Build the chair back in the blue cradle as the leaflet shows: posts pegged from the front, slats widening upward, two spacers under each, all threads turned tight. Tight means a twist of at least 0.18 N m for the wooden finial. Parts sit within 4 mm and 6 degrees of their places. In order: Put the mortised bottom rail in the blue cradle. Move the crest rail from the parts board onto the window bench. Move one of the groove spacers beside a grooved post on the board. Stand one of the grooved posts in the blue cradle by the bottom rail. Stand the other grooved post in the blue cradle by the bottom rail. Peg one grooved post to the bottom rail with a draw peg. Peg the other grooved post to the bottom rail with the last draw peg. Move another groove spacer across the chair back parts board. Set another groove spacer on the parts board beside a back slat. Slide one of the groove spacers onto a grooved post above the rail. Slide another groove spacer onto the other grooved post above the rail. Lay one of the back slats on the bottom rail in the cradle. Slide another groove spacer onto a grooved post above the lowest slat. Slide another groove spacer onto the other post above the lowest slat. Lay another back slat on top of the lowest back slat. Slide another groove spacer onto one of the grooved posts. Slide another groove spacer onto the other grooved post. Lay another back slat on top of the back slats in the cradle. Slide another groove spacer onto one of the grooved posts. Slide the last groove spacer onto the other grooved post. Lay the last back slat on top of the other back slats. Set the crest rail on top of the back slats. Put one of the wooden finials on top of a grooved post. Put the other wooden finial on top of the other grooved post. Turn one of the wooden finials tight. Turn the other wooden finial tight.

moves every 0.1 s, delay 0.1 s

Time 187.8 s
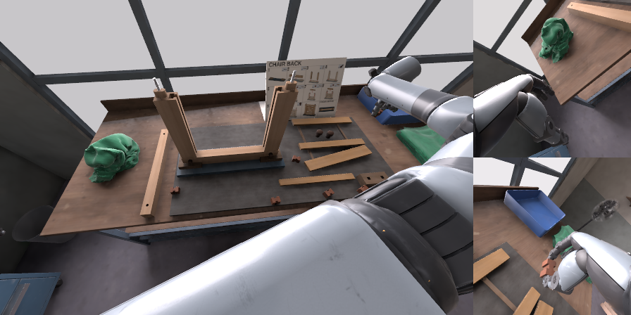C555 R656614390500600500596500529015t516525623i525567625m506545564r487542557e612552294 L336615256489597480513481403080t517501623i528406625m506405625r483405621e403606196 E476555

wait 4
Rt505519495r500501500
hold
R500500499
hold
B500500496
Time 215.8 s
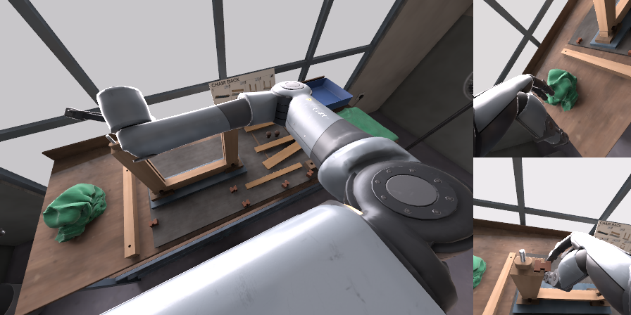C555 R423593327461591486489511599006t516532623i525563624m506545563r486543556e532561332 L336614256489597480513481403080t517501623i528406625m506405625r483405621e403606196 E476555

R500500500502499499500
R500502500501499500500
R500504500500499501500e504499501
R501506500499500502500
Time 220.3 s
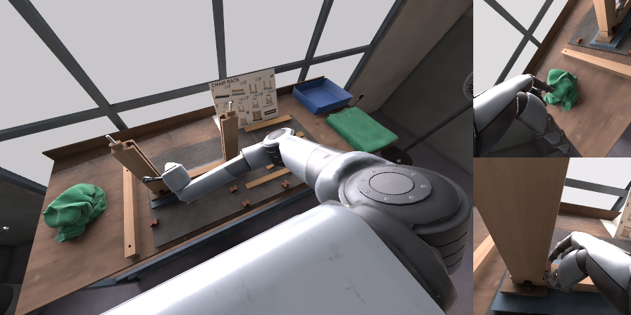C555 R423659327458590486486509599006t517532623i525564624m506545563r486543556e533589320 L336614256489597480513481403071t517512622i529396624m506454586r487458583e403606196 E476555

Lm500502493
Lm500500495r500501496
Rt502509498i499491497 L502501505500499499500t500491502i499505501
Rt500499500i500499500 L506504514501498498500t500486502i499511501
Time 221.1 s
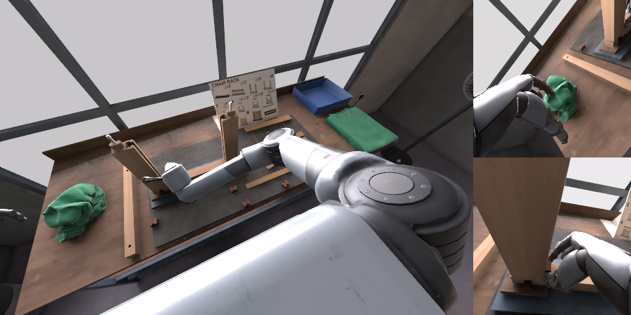C555 R423659327458590486486509599009t516530623i525566625m506545563r486543556e533589320 L342618268497598483518483403048t517497626i528410625m506456575r487460567e404608201 E476555

R502498500t500496500i500504500 L522516548504493493500t500498498i499511500
R505494502t501495500i500502500 L521517548504493493500t500493499i499511500
R509489504m500500501 L521517548504493493500t500491500i499510500
R513486506t501497500m500499505r500498504 L521519548504493493500t500490500i500506500
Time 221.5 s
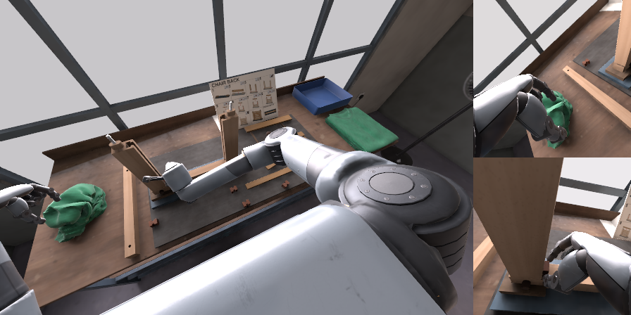C555 R424657328458590486486509599015t516526623i526569625m506545563r486543556e534589320 L351626289510599488527486405036t517492624i526424625m506456575r487460567e406611212 E476555

R513486506i500501500m500498507r500499505 L521521547504493494500t500491500
R511488505m500498507r500499505e512491507 L521522546504493494500t500491500
R512490501500499498500m500500507r500499506e510490507 L520524545505494493500t500500499i500505499
R516492496499498495500e510489507 L519526544505494493500t501491499i499513497m500500498r500500498
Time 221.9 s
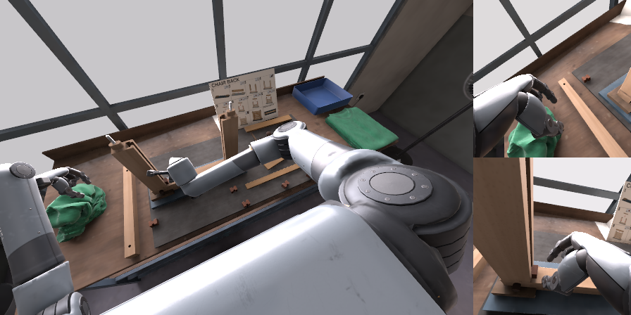C555 R430652330458590486486509599016t517524623i526570625m506543570r487542562e540586323 L360635310521598495535488407023t517482624i526428625m506456575r487460567e410612223 E476555

R524492490498496491500t500499500r500499504e513485509 L519528543504493494500t500498500i500499500m500501500r500499500
R534489485496493486500 L519529542504493494500t500494499i500502499r500500499
R543485484495492484500m500500501 L519531541504494494500t500501500i501492501m500500501r500500501
R547484484493491484500 L518533540504494495500t499501500
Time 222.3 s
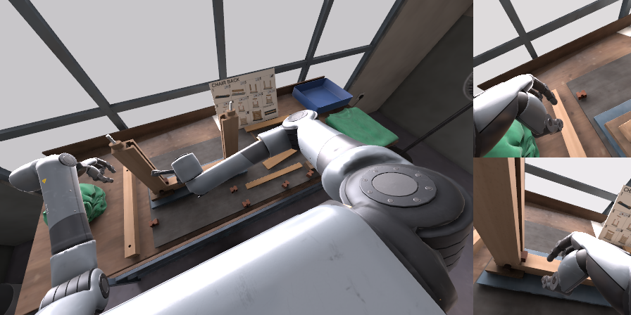C555 R442648325473594480480515597017t517523623i526570625m506544574r487541566e546579327 L369647329531595503543489410016t517477623i525433624m506457574r487460566e416613234 E476555

R548484486492490485500e527472508 L518535539504494495500
R548483488491489486500e529469506 L517536537503494495500e503491521
R549482491490489488500e534469503 L513532531503495496500e500490519
R550482493489489491500e539470498 L508525522503496497500e501492516
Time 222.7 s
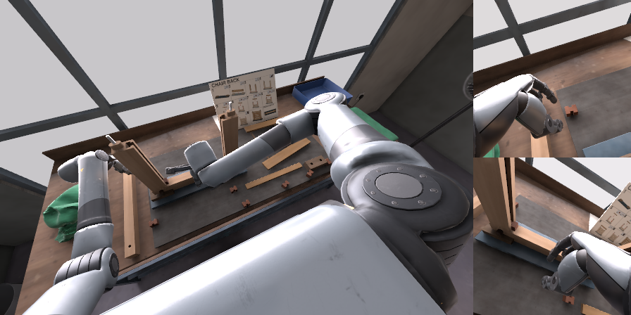C555 R464641319497595468470530591018t517523623i526570625m506544575r487541566e558568330 L377662346538592509549488413020t516479623i526428625m506456575r487460567e419610245 E476555

R551482496489489494500e543470492 L506515513502497498500
R551481499489489496500e546468487 L503507504
R552481502489489499500e549465480 L500501500
R551480506490489503500
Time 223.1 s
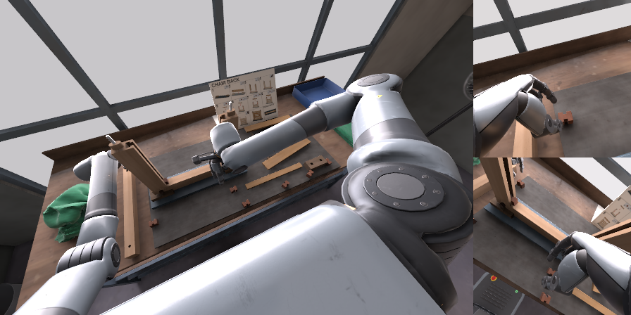C555 R486633317510589455459545579018t517523623i526570625m506544575r487541566e577555327 L379667351541591512551489415020t516479623i526428625m506456575r487460567e419607250 E476555

R550479511492489507500
R550479515494490509500
R549478520496490512500
R548478523498491514500
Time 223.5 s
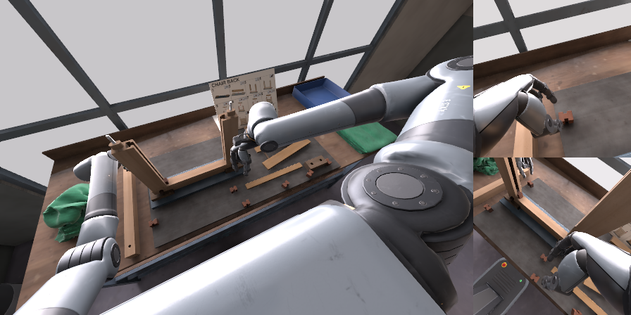C555 R507624322509585447443547567018t517523623i526570625m506544575r487541566e598540313 L379667351540591512551489415020t516479623i526428625m506456575r487460567e419607250 E476555

R545479527501492515500
R542479530504493516500
R539480531506495516500
R536481532508496516500
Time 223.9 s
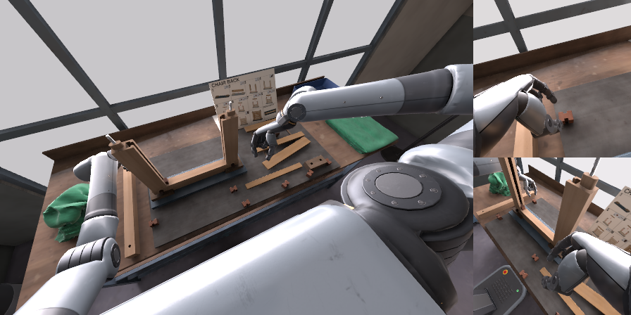C555 R525616333495587450427530561018t517523623i526570625m506544575r487541566e608528295 L379667351540591513551489415020t516479623i526428625m506456575r487460567e419607250 E476555

R530484528509497513500
R522488522507498510500
R513493514504498506500
R505497506502499502500
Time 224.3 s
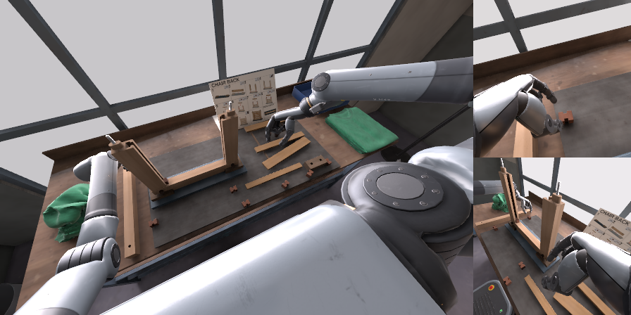C555 R536610345480589460421510560018t517523623i526570625m506544575r487541566e610524287 L378667351540591513551489415020t516479623i526428625m506456575r487460567e419607250 E476555

hold
R500500499500500500500
hold
hold
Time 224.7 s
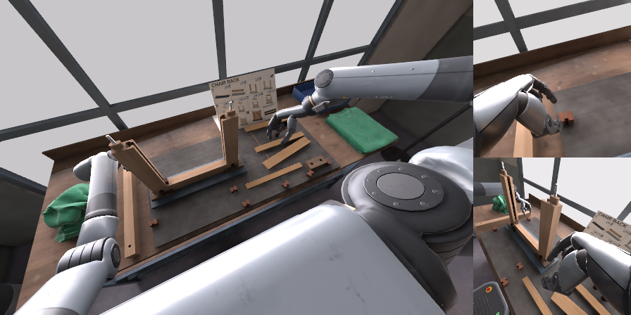C555 R537609345480590461420508560018t517523623i526570625m506544575r487541566e610523286 L379667351540591512551489415020t516479623i526428625m506456575r487460567e419607250 E476555

L501504500
L501510501500501500500e496498500
L502515501e493496501
R499500500 L501517501e495496503
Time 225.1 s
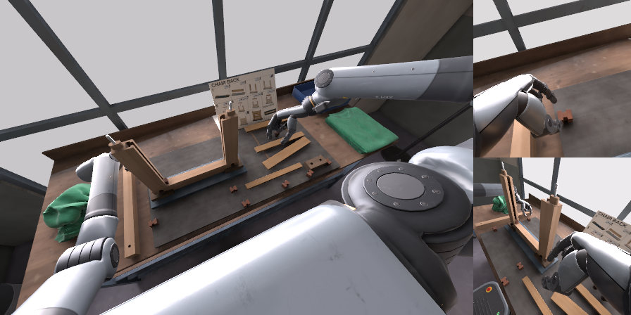C555 R537609345480590460420508560018t517523623i526570625m506544575r487541566e610523286 L379670351540591512550489414020t516479623i526428625m506456575r487460567e418607250 E476555

L502516501e499496505
L502514501
L502510501
L501508500
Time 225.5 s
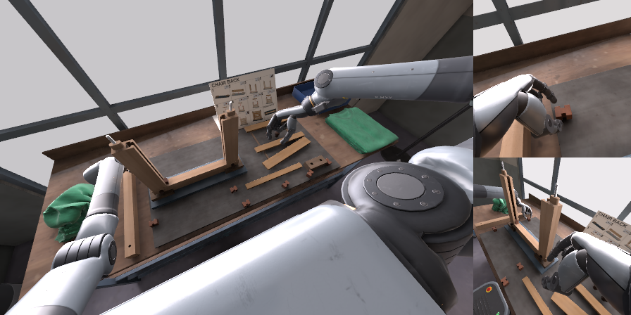C555 R537609345480590461420508560018t517523623i526570625m506544575r487541566e610524287 L380677351541591512550489414020t516479623i526428625m506456575r487460567e417605252 E476555

hold
hold
hold
L501500499t501495500i500504500
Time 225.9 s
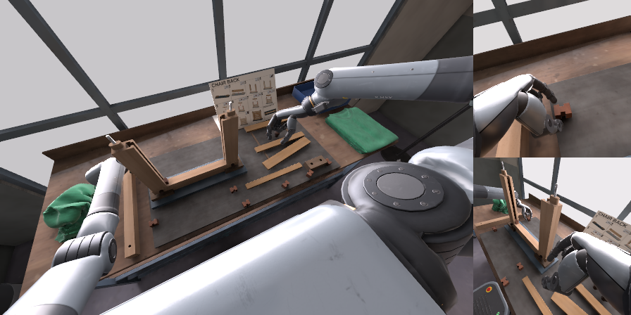C555 R537609345480590460420508560018t517523623i526570625m506544575r487541566e610524287 L380678352540591512550489414020t516479623i526428625m506456575r487460567e417604253 E476555

hold
Lt500495500
Lt500496500i500504500
hold
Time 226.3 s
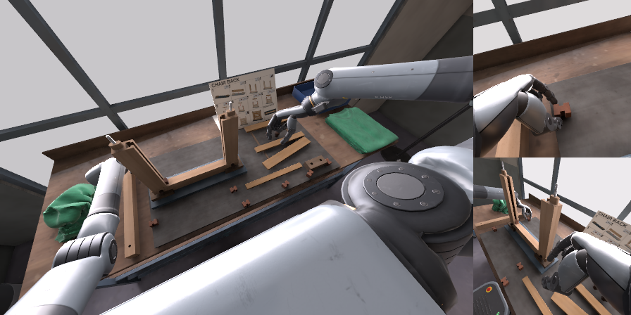C555 R537609345480590460420508560018t517523623i526570625m506544575r487541566e610524287 L380678351540591512550489414014t517474623i525432625m506456575r487460567e417605253 E476555

Lt500497500i500504500
Lt500497500i500504500
Lt500497500i500504500
Lt500501500i500501500
Lt501493498i500507498m500500499r500500499
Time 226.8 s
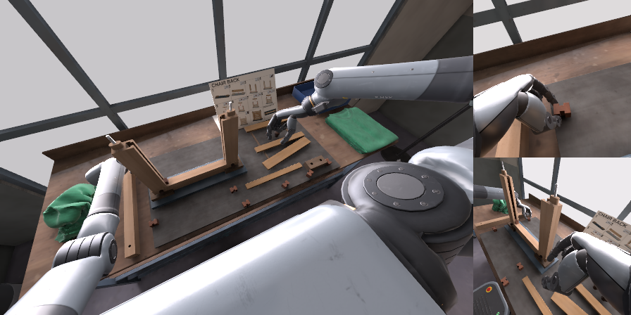C555 R537609345480590460420508560018t517523623i526570625m506544575r487541566e610524287 L380678351540591512550489414009t517471624i525436625m506456575r487460567e417605253 E476555

Lt501486496i499513495m500500497r500500497
Lt502481494i499517493
Lm500500497r500500497
Lt504482494i499517494m500500497r500500497
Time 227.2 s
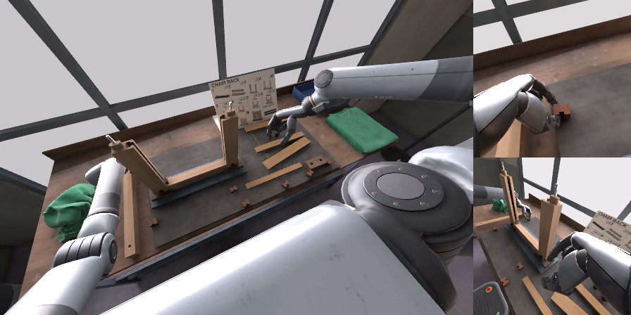C555 R537609345480590460420508560018t517523623i526570625m506544575r487541566e610524287 L380678351540591512550489414006t515470623i525438624m506456572r487460564e417605253 E476555

Lm500500497r500500497
Lm500500497r500500497
Lt504483495m500500497r500500497
hold
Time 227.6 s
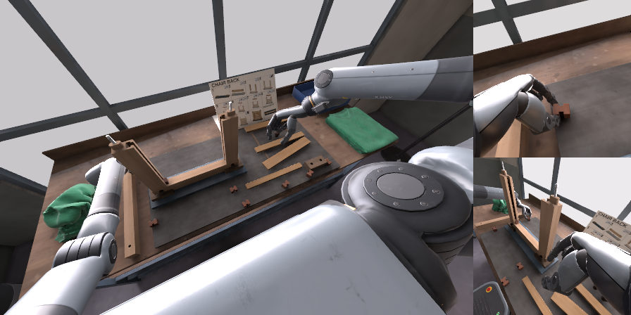C555 R537609345480590460420508560018t517523623i526570625m506544575r487541566e610524287 L380678351540591512550489414006t515469623i525438624m506456568r487460560e417605253 E476555

Lm500500497r500499498
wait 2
Lt505483495m500499498r500499499
L500497500
L500492500
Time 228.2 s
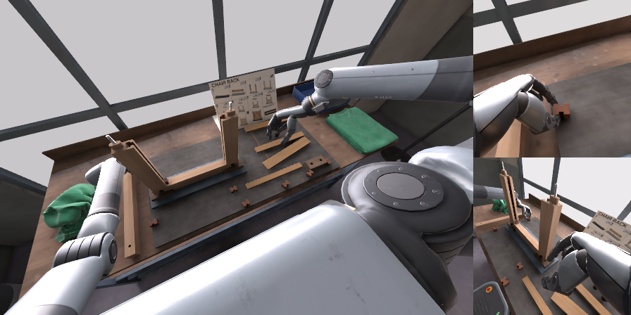C555 R537609345480590460420508560018t517523623i526570625m506544575r487541566e610524287 L380678351540591512550489414006t515469623i525438624m506456565r487459558e417605253 E476555

L500486500
L500480500
L500478500
L500481500
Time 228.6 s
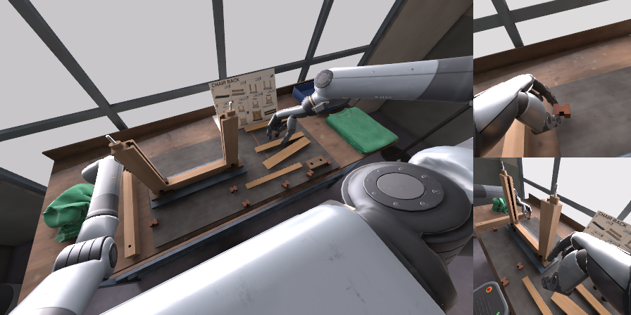C555 R537609345480590460420508560018t517523623i526570625m506544575r487541566e610524287 L380673351540591512551489414006t516469623i525438624m506455563r487458557e418606250 E476555

L500483499
L501480499
L503472498
L505461497
